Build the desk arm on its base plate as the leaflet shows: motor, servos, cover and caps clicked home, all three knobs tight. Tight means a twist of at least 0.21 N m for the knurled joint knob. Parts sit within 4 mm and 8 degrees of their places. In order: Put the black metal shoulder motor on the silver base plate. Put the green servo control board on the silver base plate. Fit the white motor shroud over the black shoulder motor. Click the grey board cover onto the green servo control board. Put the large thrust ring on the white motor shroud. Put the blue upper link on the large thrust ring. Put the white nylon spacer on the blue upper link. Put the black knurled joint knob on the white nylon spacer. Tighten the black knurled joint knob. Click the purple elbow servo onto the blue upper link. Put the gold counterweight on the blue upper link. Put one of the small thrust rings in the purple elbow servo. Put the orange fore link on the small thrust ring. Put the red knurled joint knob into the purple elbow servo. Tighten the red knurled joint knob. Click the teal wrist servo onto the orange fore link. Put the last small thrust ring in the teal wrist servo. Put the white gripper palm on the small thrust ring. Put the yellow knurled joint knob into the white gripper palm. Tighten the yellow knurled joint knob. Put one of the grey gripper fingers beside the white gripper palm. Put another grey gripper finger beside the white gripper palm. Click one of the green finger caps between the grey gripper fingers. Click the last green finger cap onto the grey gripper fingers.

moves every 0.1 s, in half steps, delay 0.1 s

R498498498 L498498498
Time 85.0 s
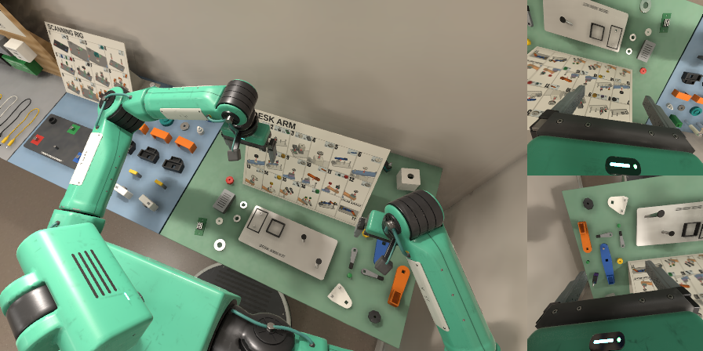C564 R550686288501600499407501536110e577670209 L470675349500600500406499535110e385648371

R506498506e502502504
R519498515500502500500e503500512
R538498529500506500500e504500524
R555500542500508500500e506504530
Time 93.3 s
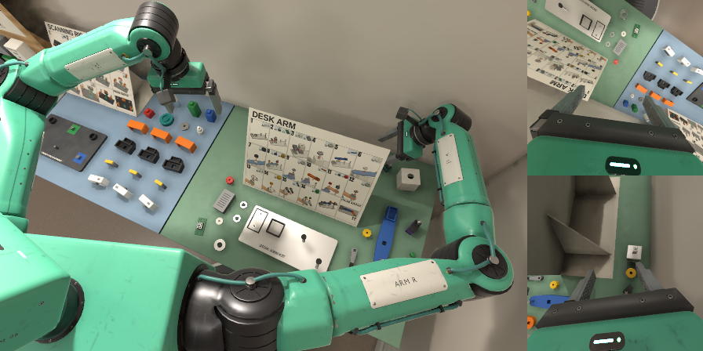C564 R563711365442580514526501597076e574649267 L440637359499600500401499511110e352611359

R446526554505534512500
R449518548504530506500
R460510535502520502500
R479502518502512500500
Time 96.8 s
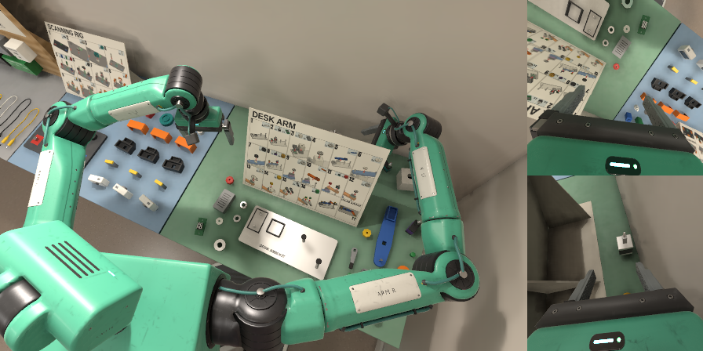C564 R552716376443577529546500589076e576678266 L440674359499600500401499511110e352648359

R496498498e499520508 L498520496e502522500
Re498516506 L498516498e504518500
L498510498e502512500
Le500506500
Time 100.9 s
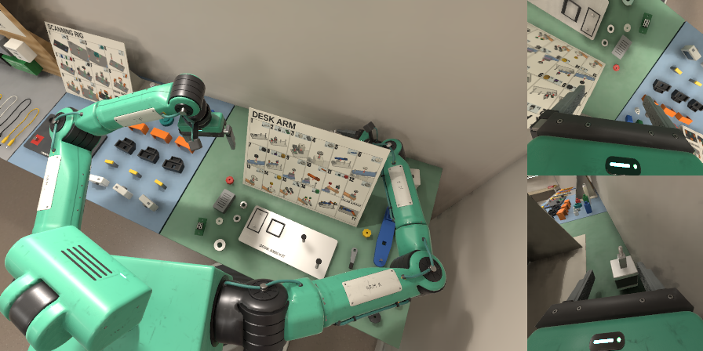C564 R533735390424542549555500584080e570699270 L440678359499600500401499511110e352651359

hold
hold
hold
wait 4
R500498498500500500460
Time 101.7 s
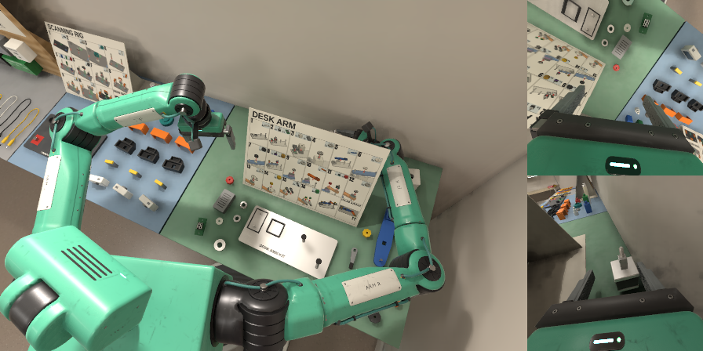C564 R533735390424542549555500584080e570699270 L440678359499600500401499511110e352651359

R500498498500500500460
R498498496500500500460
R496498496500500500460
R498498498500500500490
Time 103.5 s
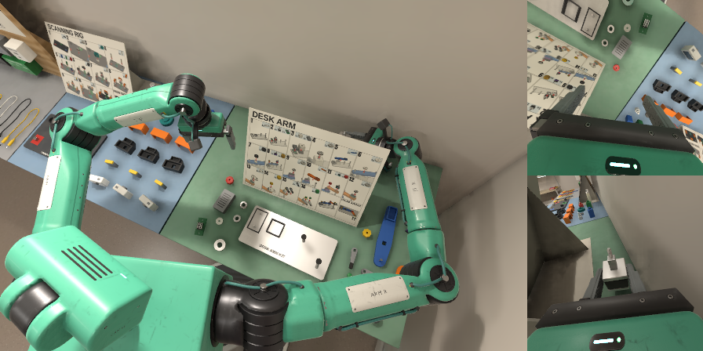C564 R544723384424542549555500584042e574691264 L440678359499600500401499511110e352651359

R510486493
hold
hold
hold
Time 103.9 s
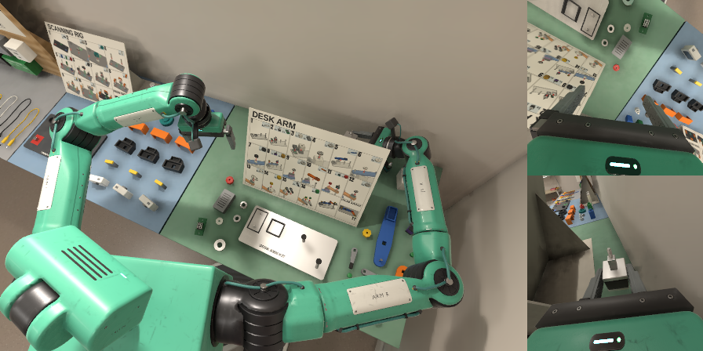C564 R546721383424542549555501584042e574690263 L440678359499600500401499511110e352651359

Re500494506 L498496498
R498490498e498490506 L498492498e504498500
R498480498e498486506 L498484498e504488500
R498472498e498480506 L496476496e502478500
R498464496e498474506 L496466496e502470500
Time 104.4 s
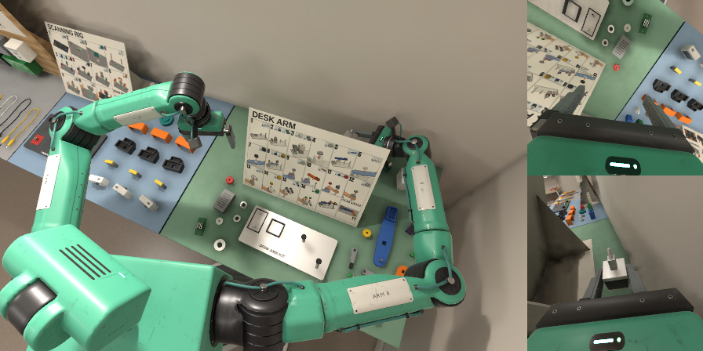C564 R546719383424542549555501584042e575687263 L440676359499600500401499511110e352649359

R498456496e498466506 L498458498e504464500
R498450496e498462506 L498452498e504460500
R498442498e498460506 L498448498e504456500
R498446498e498460506 L496450498e504456500
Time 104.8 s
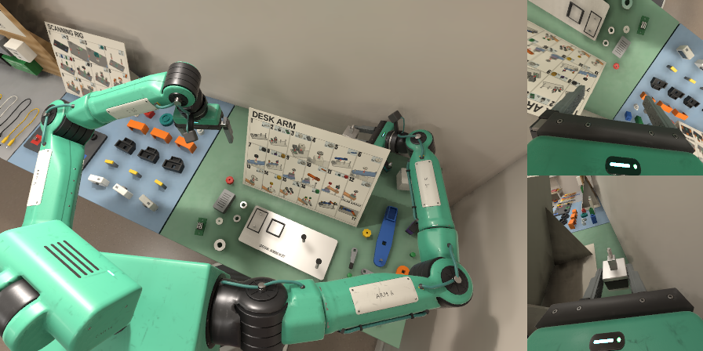C564 R546710383424542549555501584042e575678263 L440667359499600500401499511110e352640359

R498452498e498462506 L496454496e504458500
R498458498e498466506 L498460496e504462500
R498460498e496468506 L498464498e504466500
R498456498e496464506 L498460498e504462502
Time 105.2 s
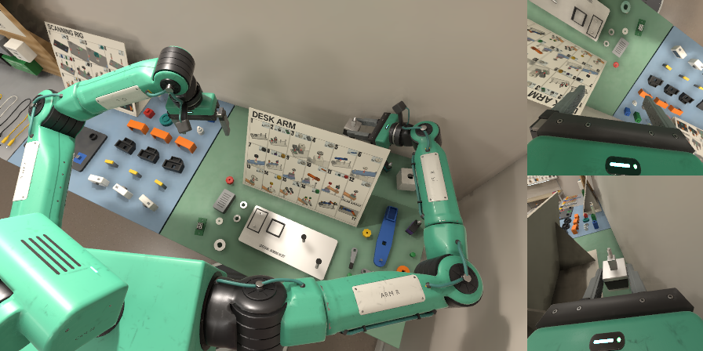C564 R546701383424542549555500584042e575670263 L440658359499600500401499511110e352632359

R498452498e498458506 L496454498e502458500
R498452496e498462506 L496454496e502458500
R498456496e498466506 L496460496e502462500
R498458498e496466506 L498460498e504464500
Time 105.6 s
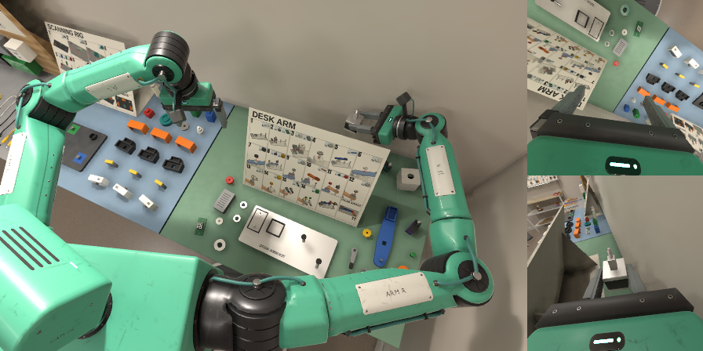C564 R546692383424542549555501584042e575661263 L440650359499600500401499511110e352623359

R498456498e497464508 L498460498e504462502
R498454496e496460506 L498456498e504458500
R498450496e498456506 L496452496e504454500
R498448496e498458506 L496450496e504454500
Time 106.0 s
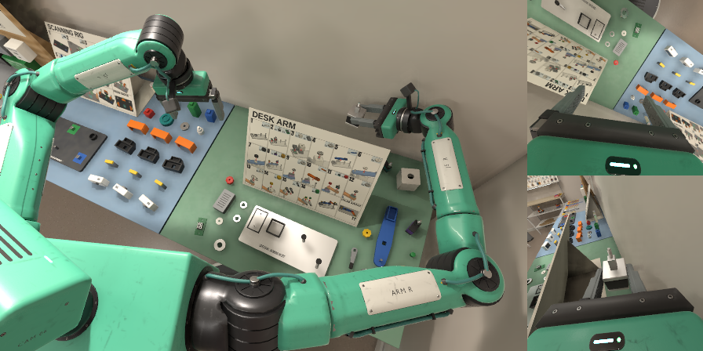C564 R546683383424542549555501584042e575652263 L440641359499600500401499511110e352614359

R496450498e499460508 L498452498e504458500
R498454498e499462508 L498456498e504460500
R498456498e499466508 L498460498e504462500
R498460498e496468506 L496464498e502466500
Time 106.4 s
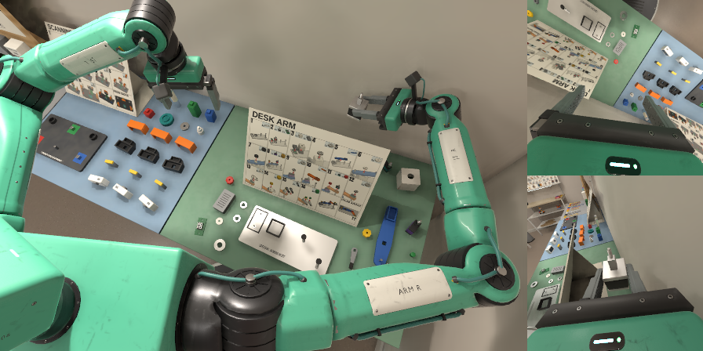C564 R546674383424542549555501584042e575643263 L440632359499600500401499511110e352605359

R496456496e496466506 L496460496e504464502
R498452496e496460506 L496454496e504458500
R498446496e498456506 L498450496e504454500
R498448498e499458508 L498452496e504454500
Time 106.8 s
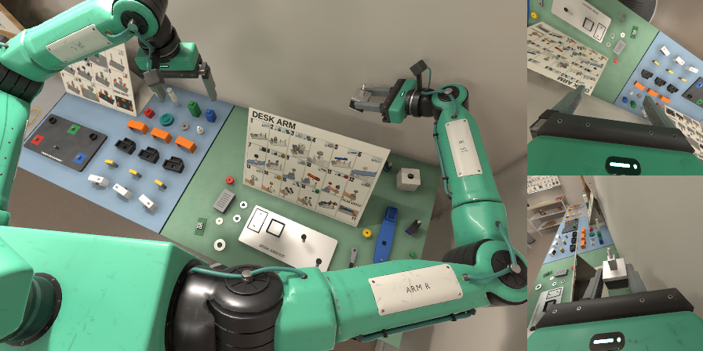C564 R546666383424542549555501584042e575634263 L440623359499600500401499511110e352596359

R498454498e497464508 L498458496e504460500
R498456498e497464508 L496458498e504460500
R498454496e498462506 L496456498e504458500
R498456496e498464506 L496458498e504462500
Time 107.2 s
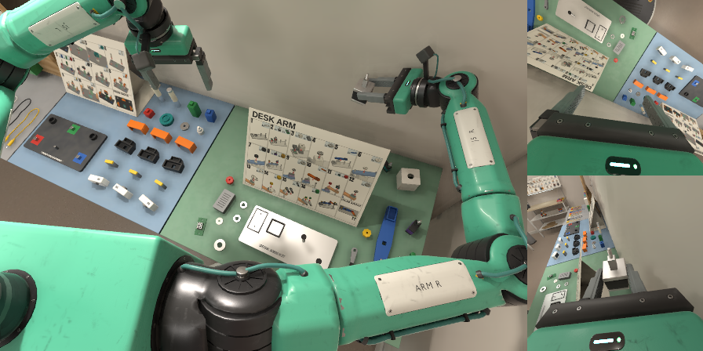C564 R546656383424542549555501584042e575625263 L440614359499600500401499511110e352587359

R496458496e497466508 L496460496e504464500
R496452498e497462508 L498454496e504460500
R498450498e497460508 L498454496e504458500
R498454496e497460508 L498458498e504458500
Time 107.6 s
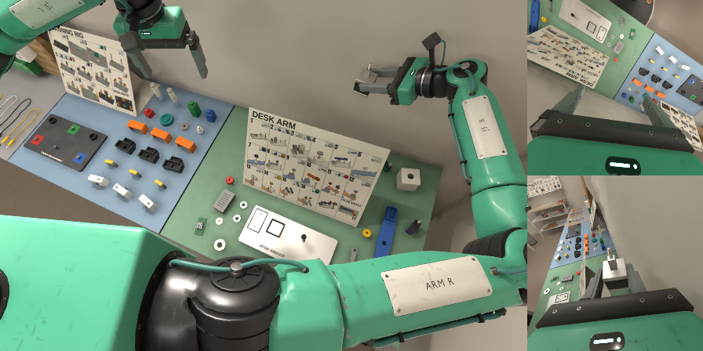C564 R546648383424542549555501584042e575616263 L440605359499600500401499511110e352578359

R498464496e497464508 L496466498e502464502
R496472496e497474508 L496474496e502474500
R496482496e497488508 L496484496e502484498
R498488498e499496508 L498490498
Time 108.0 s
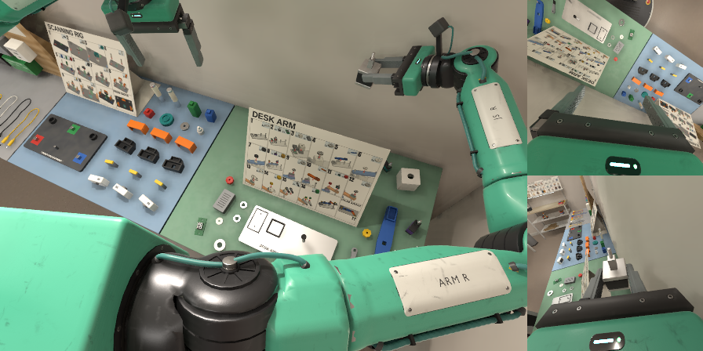C564 R546642383424542549555501584042e575610263 L440599359499600500401499511110e352572359

Re499500508
hold
R496494496 L496496496
hold
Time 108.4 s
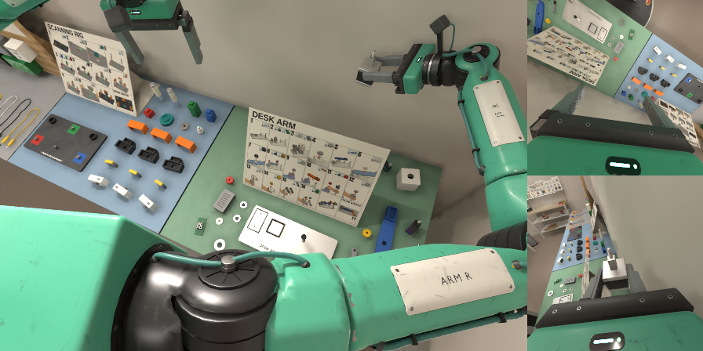C564 R546641383424542549555501584042e575609263 L441599359499600500401499511110e352572359

R496494494
R485502487502502500500
R468512476502506500500
R445522462500510500500
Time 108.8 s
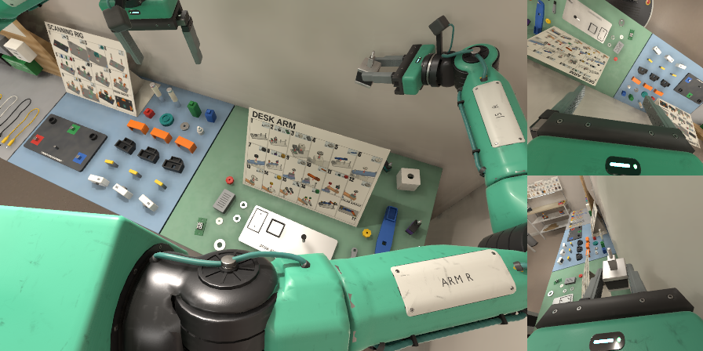C564 R544642382425542550556500583042e576608260 L440599359499600500401499511110e352572359

R428528449500514502500
R419534440500514502500
R415536438500514500500
R413536440500516500500
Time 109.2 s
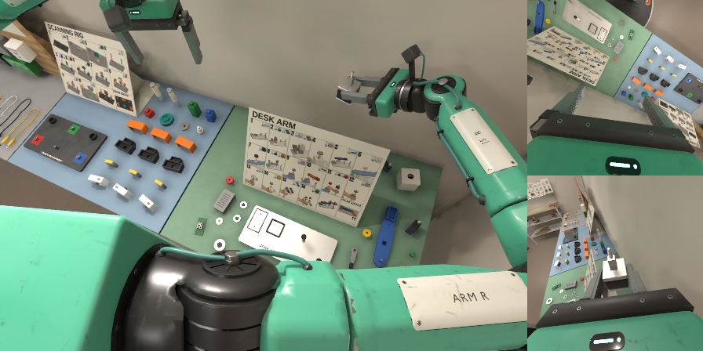C564 R530649371430542558564500577042e578601248 L440598359499600500401499511110e352572359

R415538440500516500500
R418544442500518502500
R422548444500520502500
R428554445500524500500
